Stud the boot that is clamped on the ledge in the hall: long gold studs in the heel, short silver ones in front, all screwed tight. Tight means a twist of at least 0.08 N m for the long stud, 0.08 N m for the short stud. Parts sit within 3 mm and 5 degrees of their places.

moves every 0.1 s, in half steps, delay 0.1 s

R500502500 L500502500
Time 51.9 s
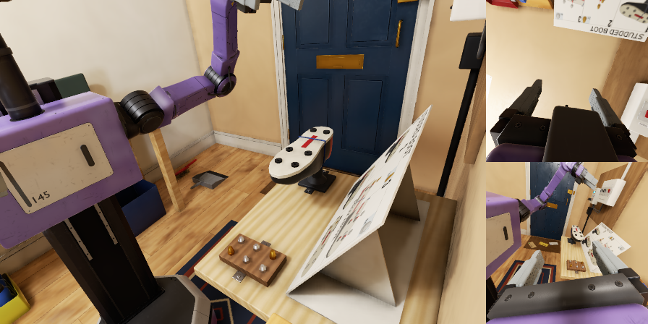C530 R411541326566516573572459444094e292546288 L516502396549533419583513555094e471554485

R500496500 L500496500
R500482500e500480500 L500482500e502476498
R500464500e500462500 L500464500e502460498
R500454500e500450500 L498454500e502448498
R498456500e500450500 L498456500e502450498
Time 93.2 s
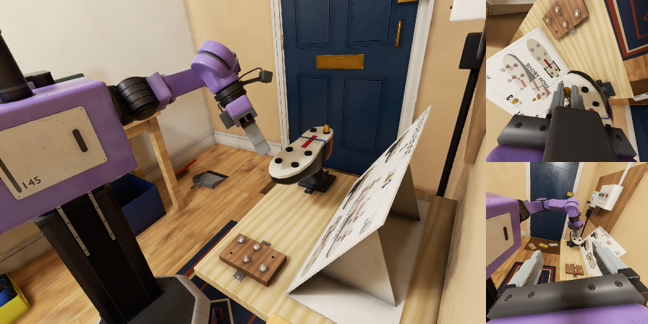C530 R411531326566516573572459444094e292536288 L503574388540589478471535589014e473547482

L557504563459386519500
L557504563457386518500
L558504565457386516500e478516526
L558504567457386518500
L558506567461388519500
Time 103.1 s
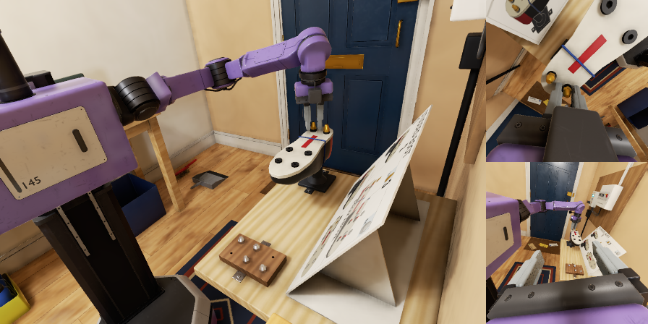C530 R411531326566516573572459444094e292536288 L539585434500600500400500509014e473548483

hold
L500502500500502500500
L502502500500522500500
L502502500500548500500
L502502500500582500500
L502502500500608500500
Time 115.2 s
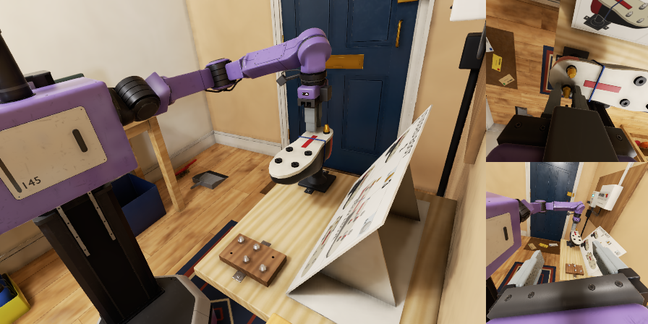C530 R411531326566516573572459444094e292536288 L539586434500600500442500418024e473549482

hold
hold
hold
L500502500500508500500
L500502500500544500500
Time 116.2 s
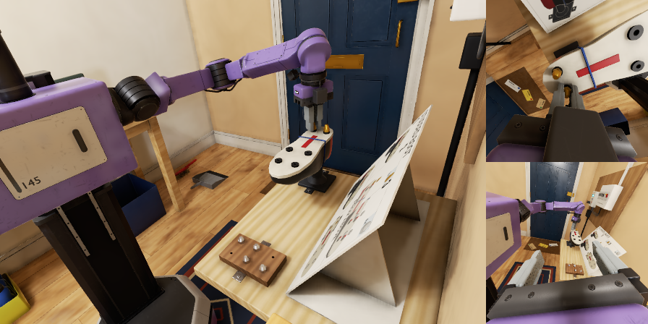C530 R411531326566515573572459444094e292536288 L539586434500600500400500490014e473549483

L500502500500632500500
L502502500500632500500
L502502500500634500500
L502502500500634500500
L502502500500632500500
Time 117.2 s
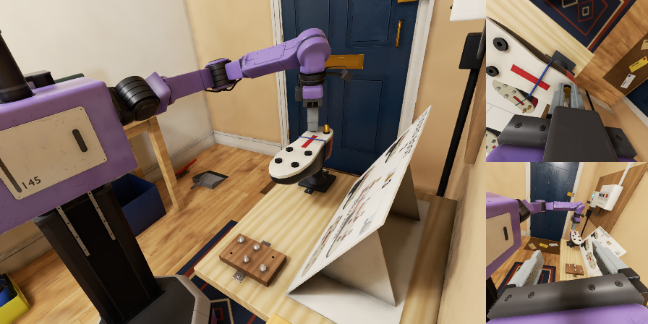C530 R411531326566516573572459444094e292536288 L538586434500600500541500591014e473549483

L502502498500632500500
L502502498500632500500
L502502498498634500500
L502502498500634500500
L502502498500632500500
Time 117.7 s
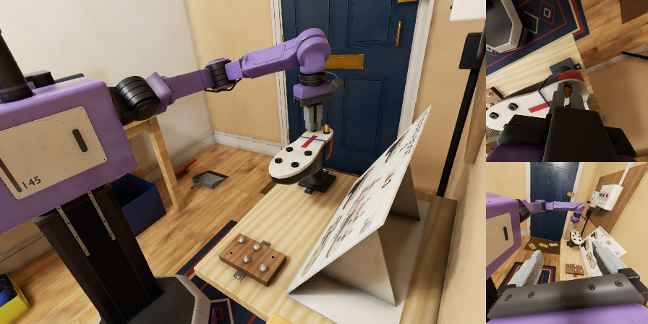C530 R411531326566516573572459444094e292536288 L539586434500600500600500510014e473549483

L502502498500630500500
L500502498500620500500
L500502498500604500500
L500502498500580500500
L500502498500558500500
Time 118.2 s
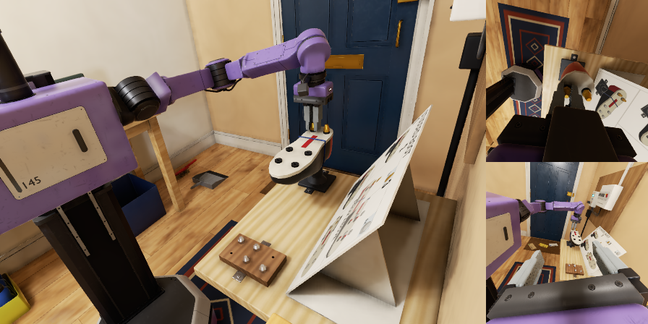C530 R411531326566516573572459444094e292536288 L539586434500600500571500430014e473549483

L500502498500534500500
hold
hold
hold
L502502498500502500511
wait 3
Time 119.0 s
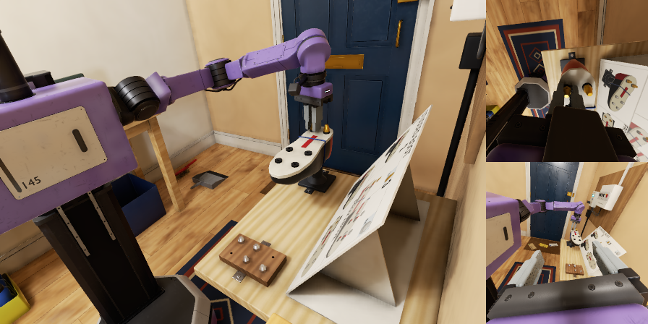C530 R411531326566516573572459444094e292536288 L539586434500600500560500420015e473549483

hold
L500504500
L498498500
L498472498500500496500
L495446486499502486500
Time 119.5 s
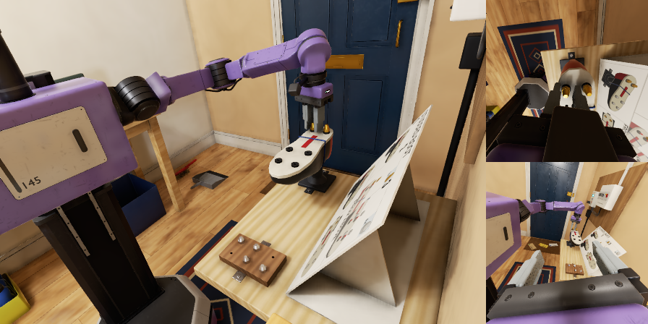C530 R411531326566516573572459444094e291536288 L539585434500600500559500420026e473548483

L476444450495504464500
L453458412491506445500
L434476381487508435500e476534524
L427486370481510439500
L418496364479512462500
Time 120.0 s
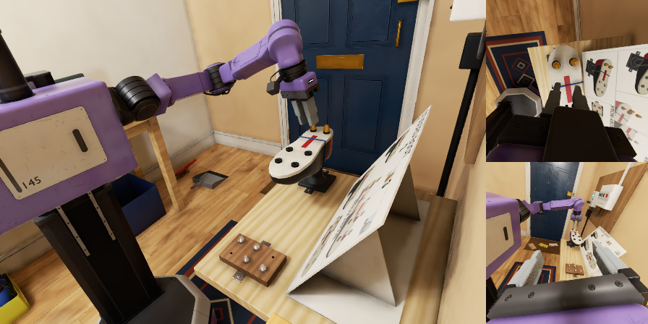C530 R411531326566516573572459444094e292536288 L531575417534594495552476418026e469554487

L412500365481514486500
L409504365484514503500
L407506365487514509500
L407510367487516511500
L407520369487516511500
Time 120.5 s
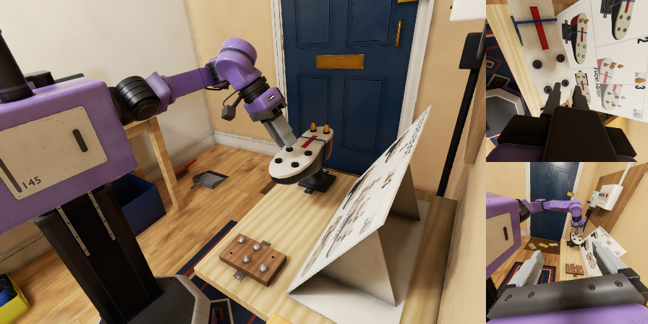C530 R411531326566516573572459444094e292536288 L511575386542588480541461417026e476541477

L412546379491514517500
L417576392500514524500
L433610419519512537500e537464389
L448634448536510547500
L466642477542508549500
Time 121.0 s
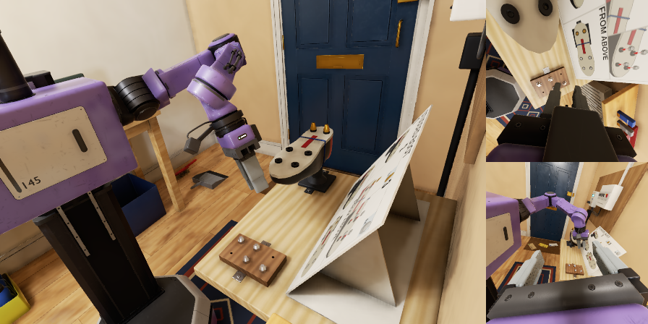C530 R411531326566516573572459444094e292536288 L493589362523595479539471413026e485529454

L480634496538506541500
L490604503524504526500
L496574504
L500538502
L500518502
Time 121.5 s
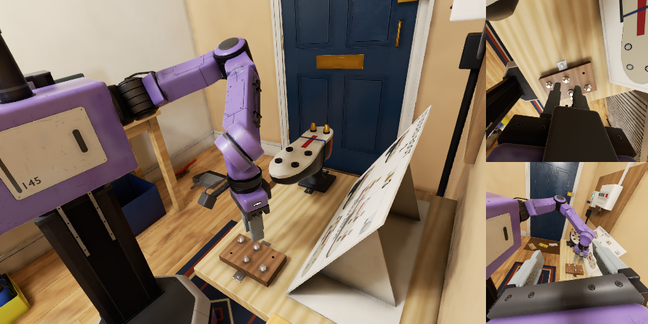C530 R411531326566516573572459444094e292536288 L490613361500600500539500408026e489533441

L500504500500500500500
L500502500
hold
hold
hold
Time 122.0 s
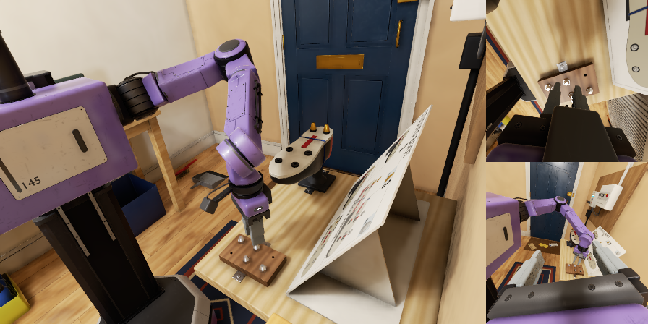C530 R411531326566516573572459444094e292536288 L490614361500600500539500408026e489533441

L500520500
L500538500
L500548502
L500542500
L500532502
L500520500500500498500
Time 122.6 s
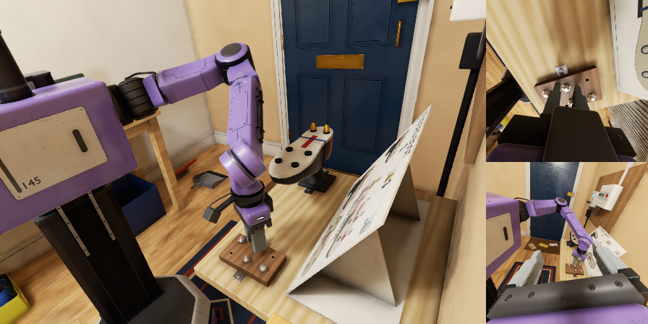C530 R411531326566516573572459444094e292536288 L490622361499600500539500408026e489536439

L500512500
hold
hold
L500502500500500500484
hold
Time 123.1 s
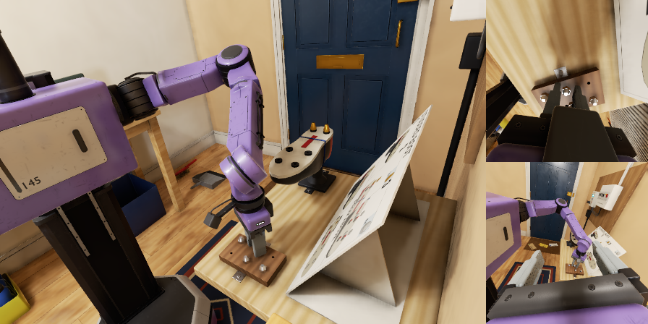C530 R411531326566516573572459444094e292536288 L490624361500600500539500408026e489536438

hold
hold
L500502500
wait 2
L500478500
L500450500498494500500
L502420498492464495500
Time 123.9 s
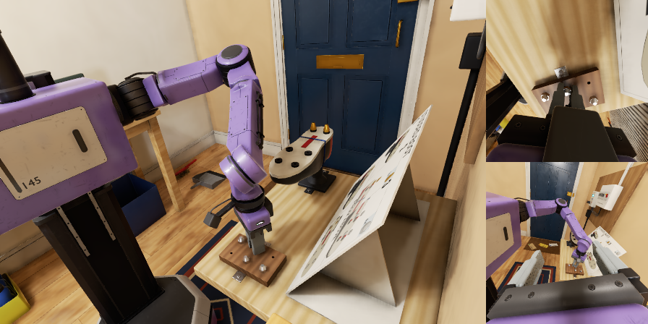C530 R411531326566516573572459444094e292536288 L490621361500600500539500408014e489535440

L502406498483428489500
L506406496473398486500
L508416495465386489500e491500559
L512426497459382493500
L514432501456382498500
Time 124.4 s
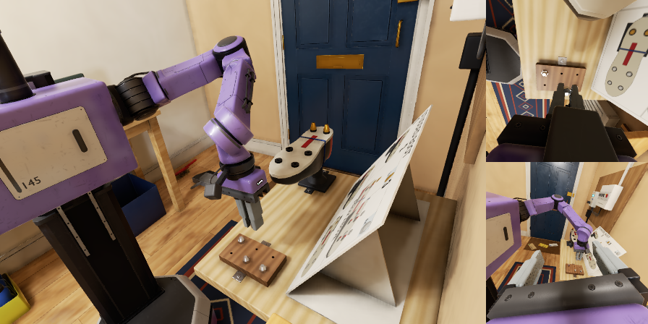C530 R411531326566515573572459444094e292536288 L491601360513598486586481452014e487532452

L517436507454382502500
L519438510452382508500
L523442514451382514500
L528448518449384518500
L532454523454384524500
